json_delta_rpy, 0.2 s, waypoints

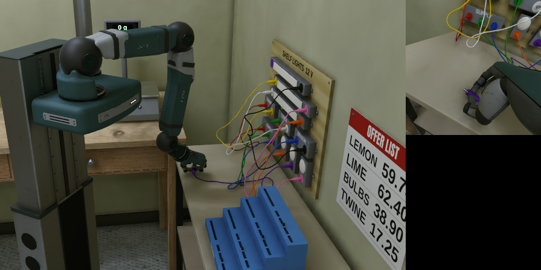R 219 409 4, -24 33 -91, 81 59 0, 1, tips 18 34 106, 19 54 109, 6 45 63. Base. Camera 879 -1002 854, -37 83 -41, 91 41 2

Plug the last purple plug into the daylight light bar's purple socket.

{"arm": {"position": {"x": 1.1, "y": 4.3, "z": -5.0}, "rotation": {"roll": 8.9, "pitch": 6.1, "yaw": -8.4}, "grip": 0.00, "thumb": {"thumb_x": 0.2, "thumb_y": 5.6, "thumb_z": -3.9}, "index": {"index_x": 2.4, "index_y": -9.9, "index_z": -6.9}, "middle": {"middle_x": 0.0, "middle_y": -0.5, "middle_z": 0.6}}}
